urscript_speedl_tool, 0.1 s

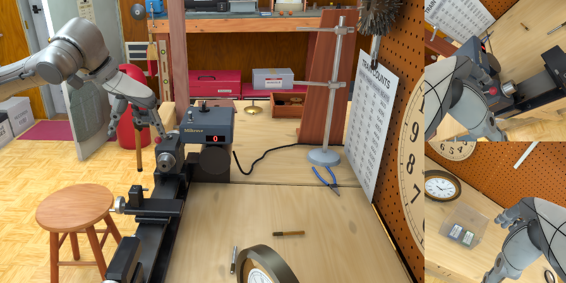R -240 165 117, 0 100 0, 99 0 -16, 104, tips 9 -10 133, 25 112 135, 7 113 135, -11 113 131. L -180 343 721, -11 98 14, -99 -10 -11, 73, tips 9 10 133, 17 -111 135, 7 -47 80, -11 -44 71. Camera 1328, -1 45 89, 100 3 0

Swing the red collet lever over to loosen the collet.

speedl(in_tool([0.000, 0.000, 0.000, 0.00, 0.00, 0.00]), a=5) # right
rq_move(0) # right
set_thumb([0.000, 0.000, 0.000]) # right
set_index([0.000, 0.000, 0.000]) # right
set_middle([0.000, 0.000, 0.000]) # right
set_ring([0.000, 0.000, 0.000]) # right
speedl(in_tool([-0.028, 0.057, 0.025, 0.00, 0.00, 0.00]), a=5) # left
rq_move(76) # left
set_thumb([0.000, 0.000, 0.000]) # left
set_index([0.000, 0.000, 0.000]) # left
set_middle([0.000, 0.000, 0.000]) # left
set_ring([0.000, 0.000, 0.000]) # left
